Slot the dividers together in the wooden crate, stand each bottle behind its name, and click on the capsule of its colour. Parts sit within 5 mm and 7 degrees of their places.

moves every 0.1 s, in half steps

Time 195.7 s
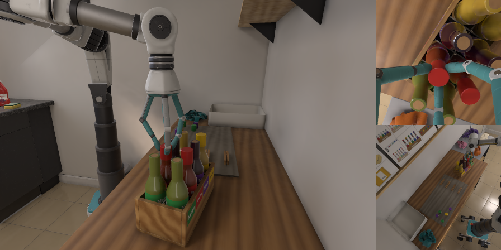C518 R488552378502600500595498469024t500483698i515509699m483511699e396461394

R497494505t500519494i474485489m525485490
R497496505t500507498i491495497m509495497
Rt500499500i501500500m499500500
Rt500499500i501500500m499501500
Rt500498500i501501500m499501500
R497494501t500498500i501501500m499501500
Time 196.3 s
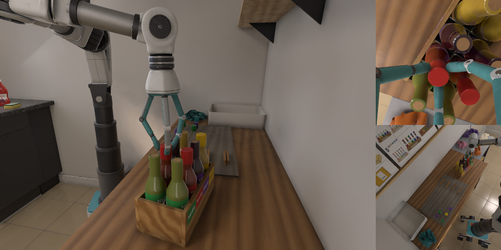C518 R488552379502600499595498469029t500480698i517510699m481512699e396461394

R497480501t500494500i506503500m496502500
R498464504t500487500i511506500m490505500
R497452505t500488501i510505500
R499450511t500493501
R500452531500498500500i503501500
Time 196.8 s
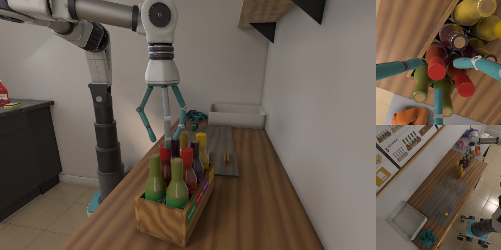C518 R488546379502600499595498469055t500466699i529517699m471517699e395460394

R503456557500496500500
R504462589500490500500
R506470613500486500500e512510499
R510486628500480500500
R511502633502478501500
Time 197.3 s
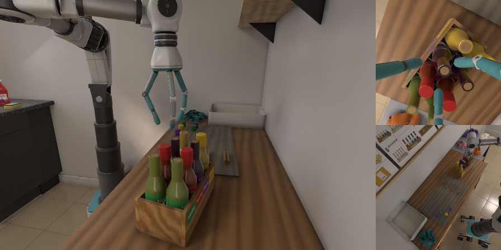C518 R490539397502600499597497477056t500465700i530517699m471517699e395460394

R510520632502478501500
R507532633502476501500
R505538632502474501500
R503538631500474500500
R502538631500472500500
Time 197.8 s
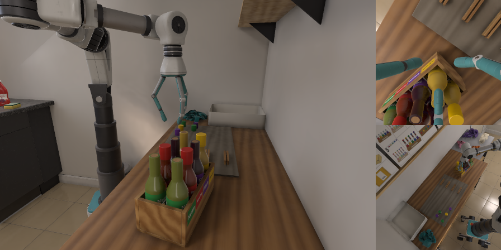C518 R492545426502600500600498495056t500465700i530517699m471517699e405465394

R499538631500472500500
R496536632502470501500
R496536632502470501500
R496532632502470501500
R494530633500470500500
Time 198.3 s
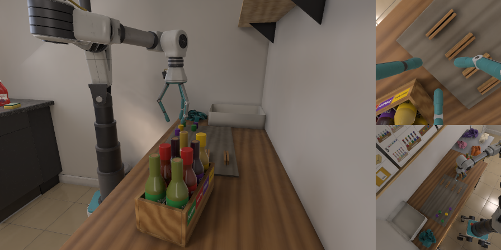C518 R492553451501600500599499515056t500465700i530517699m471517699e420474397

R494530633500472500500e583552531
R493530635500472500500e589554540
R491528634500472500500e590554548
R491530634500472500500e589558554
R490530631500472500500
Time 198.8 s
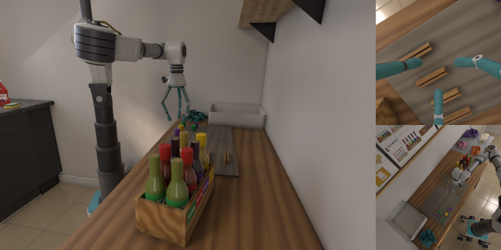C518 R491561482501600500593499537056t500465700i530517699m471517699e441487406

R492530632502474501500
R492532632502474501500
R492534632500476500500
R490540631500478500500
R489544629500478500500
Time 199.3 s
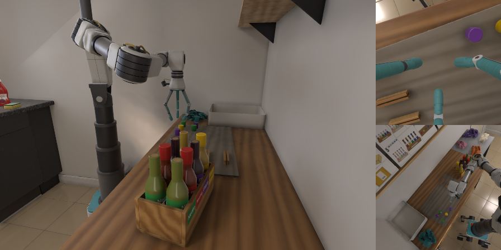C518 R490568511500600500584500554056t500465700i530517699m471517699e460501425

R489550620500480500500e554550592
R491554607500484500500e541548583
R492554579501490498500e524538559
R494548548
R495530522
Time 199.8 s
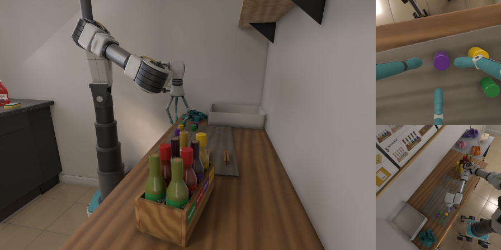C518 R488579531500600499578501563056t500465700i530517699m471517699e469511442

hold
hold
hold
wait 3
R497500501
hold
